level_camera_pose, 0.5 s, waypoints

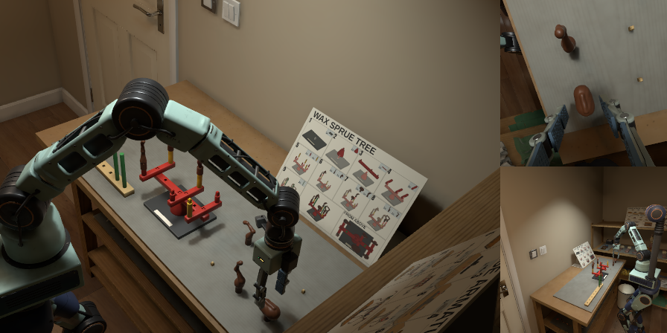R 131 1049 812, 0 100 -1, 75 0 66, 55. Base. Camera 1164, 5 63 77, 100 -8 0
R533762453500600499575500566055 B500500500

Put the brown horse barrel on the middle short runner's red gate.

R533775453501600499575500566055
